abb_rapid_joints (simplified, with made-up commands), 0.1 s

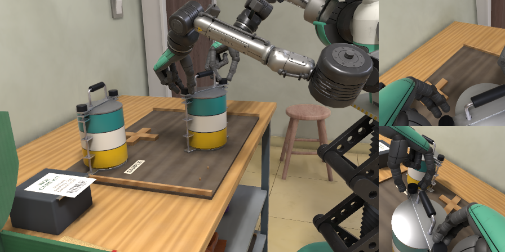R joints 131 42 -111 124 71 -62 103, 481 -27 1011, 3 33 -94, 99 -13 -1, 15, tips 14 34 123, 24 61 125, 6 66 125, -10 43 56, -22 41 51. L joints 85 28 -54 71 92 -80 -7, 598 60 1008, -26 -20 -95, -64 77 1, 30, tips 14 -24 125, 24 -69 125, 6 -69 126, -10 -41 60, -22 -39 54. Torso joints 215. Base. Camera 649 1037 1241, -6 -94 -33, -100 8 -5
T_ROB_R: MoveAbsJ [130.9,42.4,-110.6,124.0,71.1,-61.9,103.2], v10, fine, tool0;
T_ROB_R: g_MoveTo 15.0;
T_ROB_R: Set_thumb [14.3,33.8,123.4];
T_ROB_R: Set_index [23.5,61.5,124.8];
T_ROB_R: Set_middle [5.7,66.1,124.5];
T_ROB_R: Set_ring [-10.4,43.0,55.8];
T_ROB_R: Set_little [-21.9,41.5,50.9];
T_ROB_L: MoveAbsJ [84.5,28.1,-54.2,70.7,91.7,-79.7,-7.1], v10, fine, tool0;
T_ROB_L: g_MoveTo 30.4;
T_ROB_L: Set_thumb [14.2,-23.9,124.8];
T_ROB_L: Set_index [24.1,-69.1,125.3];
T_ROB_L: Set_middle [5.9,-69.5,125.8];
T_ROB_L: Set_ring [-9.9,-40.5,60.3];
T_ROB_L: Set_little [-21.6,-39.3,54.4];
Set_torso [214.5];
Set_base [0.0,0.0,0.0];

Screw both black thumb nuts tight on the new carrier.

T_ROB_R: MoveAbsJ [130.8,42.4,-110.7,124.0,71.1,-61.8,103.1], v20, fine, tool0;
T_ROB_R: g_MoveTo 0.4;
T_ROB_R: Set_thumb [16.6,51.9,116.6];
T_ROB_R: Set_index [22.0,51.0,121.3];
T_ROB_R: Set_middle [5.7,56.7,121.0];
T_ROB_R: Set_ring [-10.7,43.3,55.6];
T_ROB_R: Set_little [-21.5,41.5,50.8];
T_ROB_L: MoveAbsJ [82.7,35.2,-56.8,87.1,77.9,-72.1,24.9], v800, fine, tool0;
T_ROB_L: g_MoveTo 30.3;
T_ROB_L: Set_thumb [15.2,-24.0,123.8];
T_ROB_L: Set_index [24.0,-68.8,125.2];
T_ROB_L: Set_middle [5.9,-69.7,125.8];
T_ROB_L: Set_ring [-9.9,-41.0,63.6];
T_ROB_L: Set_little [-21.0,-39.9,57.0];
